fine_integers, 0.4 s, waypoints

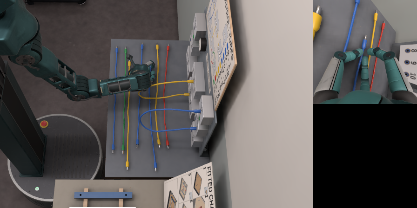R 522 212 839, 47 61 -64, 88 -27 38, 13, tips 0 -14 152, 13 8 152, -13 7 152. Base. Camera 426 -769 2428, 7 45 -89, 100 -3 6
52195,21193,83856,-20286,-17844,-12416,1260,0,-1378,15203,1334,770,15222,-1265,731,15246,0,0,0

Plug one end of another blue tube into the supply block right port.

51959,21021,83723,-20307,-17849,-12398,0,0,-617,15268,713,443,15234,-589,357,15252,0,0,0
